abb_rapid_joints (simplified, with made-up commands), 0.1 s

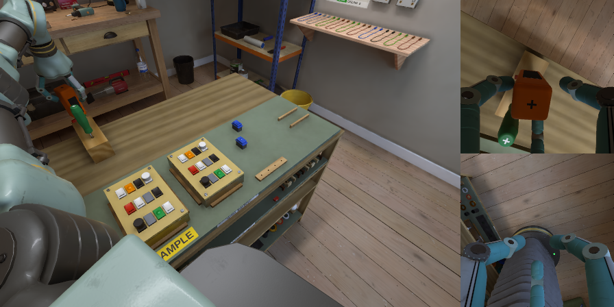R joints 99 62 -99 112 -120 106 -12, 444 -333 148, 0 0 -100, -89 -46 0, 38, tips 0 -27 146, 23 14 146, -23 13 147. L joints 109 83 -96 39 -139 105 -34, 305 848 202, 6 24 -97, 71 67 21, 68, tips 0 41 146, 36 -21 147, -37 -21 146. Torso joints 321. Base. Head 36 46. Camera 90 49 582, 56 41 -72, 58 -81 0
T_ROB_R: MoveAbsJ [98.9,61.9,-99.0,111.5,-120.2,105.8,-11.7], v10, fine, tool0;
T_ROB_R: g_MoveTo 37.5;
T_ROB_R: Set_thumb [0.0,-26.6,146.4];
T_ROB_R: Set_index [23.5,13.8,146.3];
T_ROB_R: Set_middle [-22.9,13.2,146.5];
T_ROB_L: MoveAbsJ [108.9,82.8,-96.3,38.7,-138.6,105.3,-34.3], v10, fine, tool0;
T_ROB_L: g_MoveTo 67.8;
T_ROB_L: Set_thumb [0.0,41.2,146.1];
T_ROB_L: Set_index [36.5,-21.1,146.6];
T_ROB_L: Set_middle [-36.9,-20.7,146.4];
Set_torso [320.9];
Set_base [0.0,0.0,0.0];
Set_head [35.7,45.8];

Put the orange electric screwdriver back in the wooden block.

T_ROB_R: g_MoveTo 37.6;
T_ROB_R: Set_thumb [0.0,-26.7,146.3];
T_ROB_R: Set_index [23.5,13.9,146.2];
T_ROB_R: Set_middle [-23.1,13.2,146.5];
T_ROB_L: MoveAbsJ [120.2,84.8,-95.5,47.7,-154.2,118.3,-37.4], v500, fine, tool0;
T_ROB_L: g_MoveTo 67.7;
T_ROB_L: Set_thumb [0.0,41.5,146.2];
T_ROB_L: Set_index [35.8,-21.5,146.6];
T_ROB_L: Set_middle [-37.1,-20.9,146.1];
Set_head [35.6,45.8];
